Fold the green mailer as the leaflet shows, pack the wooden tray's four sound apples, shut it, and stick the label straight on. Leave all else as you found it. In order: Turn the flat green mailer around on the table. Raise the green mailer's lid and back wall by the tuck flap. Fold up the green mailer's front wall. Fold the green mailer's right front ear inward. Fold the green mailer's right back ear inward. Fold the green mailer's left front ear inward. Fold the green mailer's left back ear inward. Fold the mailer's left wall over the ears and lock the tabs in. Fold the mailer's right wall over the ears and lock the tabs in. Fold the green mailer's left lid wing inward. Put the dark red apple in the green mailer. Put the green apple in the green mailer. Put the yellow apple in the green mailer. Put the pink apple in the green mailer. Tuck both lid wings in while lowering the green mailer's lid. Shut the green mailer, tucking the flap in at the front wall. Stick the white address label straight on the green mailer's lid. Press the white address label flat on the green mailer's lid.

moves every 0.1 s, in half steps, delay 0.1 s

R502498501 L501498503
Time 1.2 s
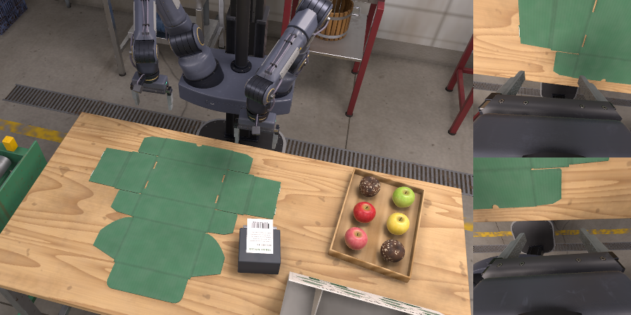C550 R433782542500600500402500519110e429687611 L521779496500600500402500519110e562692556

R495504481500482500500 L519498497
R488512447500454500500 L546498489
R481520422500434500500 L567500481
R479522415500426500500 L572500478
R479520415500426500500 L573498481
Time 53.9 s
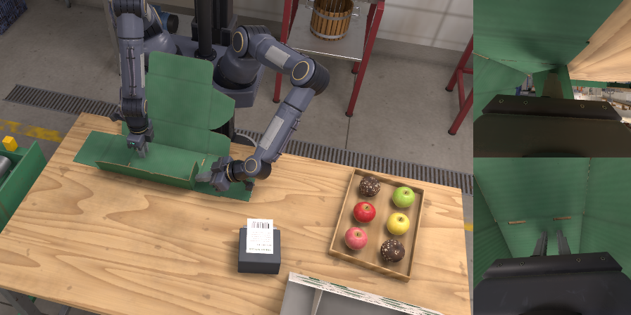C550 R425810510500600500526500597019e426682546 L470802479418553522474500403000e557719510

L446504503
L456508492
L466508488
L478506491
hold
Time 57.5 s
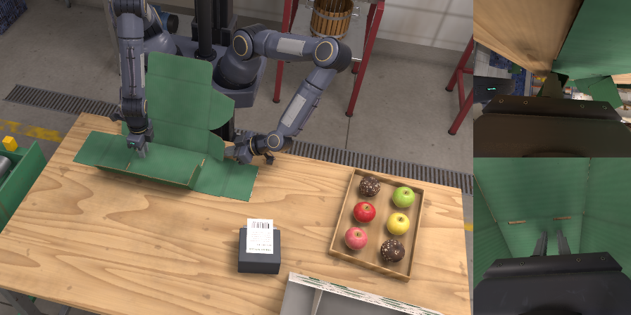C550 R424810510500600500526500597019e426682546 L489803506418553522474500403000e573712524

L435486483e474506474
L436490497
L440494507
L450502520
L460508529
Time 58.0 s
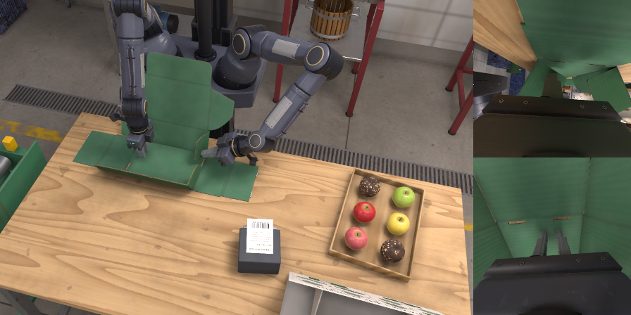C550 R424810510500600500526500597019e426682546 L474801504418553522474500404000e567713518

L470510529
L479508524
L489504515
L495502507
hold
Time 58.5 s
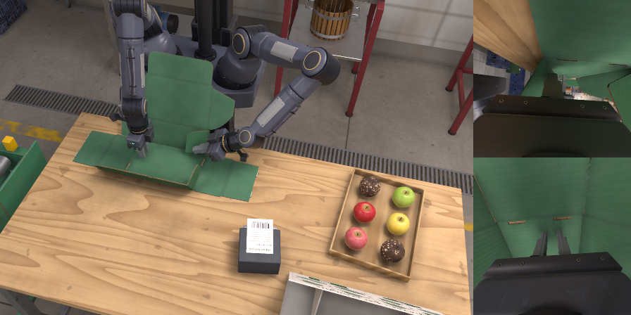C550 R424810510500600500526500597019e426682546 L469803509418553522474500403000e566715517

hold
hold
L501500498
L515492480
L536484461499500497500
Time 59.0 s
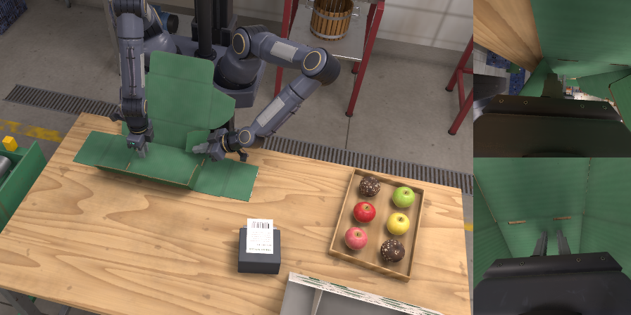C550 R424810510500600500526500597019e426682546 L469803509418553522474500403000e566715517

L568480453497500486500
R497514501 L587478454493500471510
R499480502 L564454462487500449508
R498440499498500499495 L523428471483500432511e396348550
R484408491496500490500 L491408481480502424500e384360557
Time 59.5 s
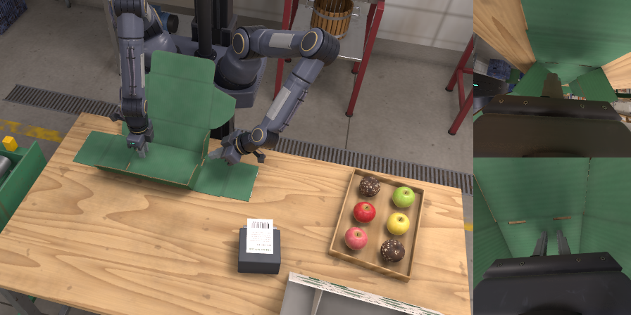C550 R425809509500600500526500597019e426681547 L484797498430569519474501403005e561697523

R468398478494500478488 L476408485477500421507e389396551
R445412460493500466500 L444438498480500429500e392440519
R432424445490498457482 L413468511483498438503e378470492
R420446433487500449500 L404512522487498453500
R416468425484500445500 L419548522490500467500
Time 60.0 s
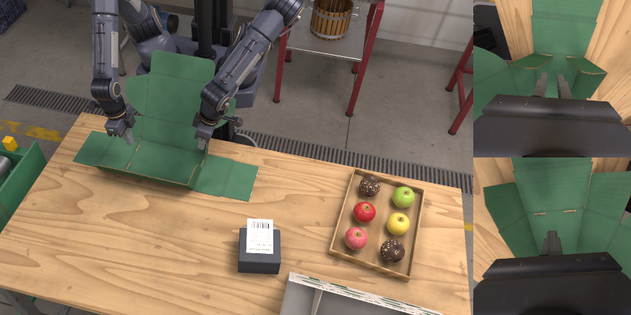C550 R413785500526596494525500597000e399674559 L472780496488599503474500403020e526674530

R415490418485500444500 L450580516495500481500
R417506413486500442500 L475600509
R428524424485500444500 L493600506
R441540438485500448500 L500588504e467546460
R467560471489502459500 L503564503
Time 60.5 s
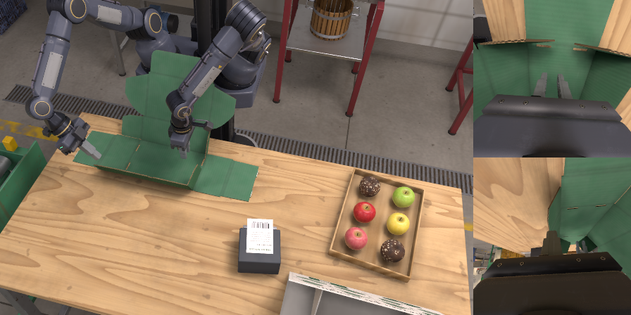C550 R392785480568571482525500597000e372701549 L462801499501600500474501403020e507684520

R498574499492502473500 L502540501
R518576519494500482500 L502520501
R521574522495500485500 L503514503
R515554517 L502512501
L501510503
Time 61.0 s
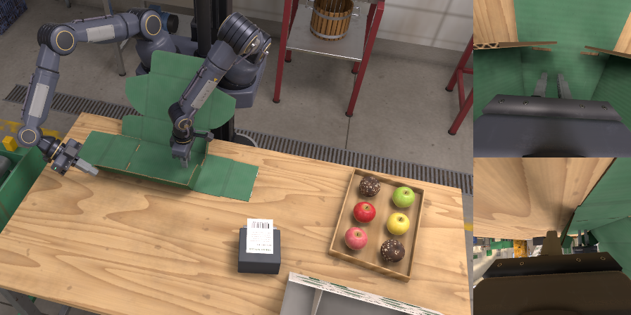C550 R392803480582553478526500597000e364719547 L462810499500600500474500403020e505688517

L502516501
R502500501500500500500 L502520501
hold
hold
hold
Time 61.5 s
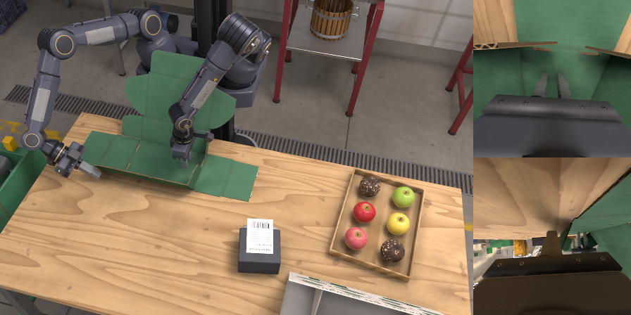C550 R392805481582553478526500597000e364720547 L462810499500600500474500403020e505688517

hold
R510498517
R518498534
R524496545
R531496546
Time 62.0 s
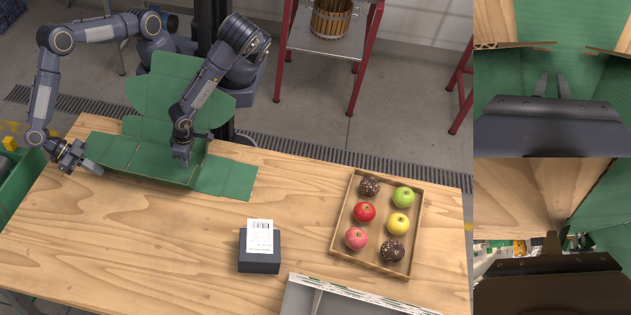C550 R395805486582553478526500597000e363716549 L462810499500600500474500403020e505688517

R540492543
R549488538
R560484528
R567486517
R564490503
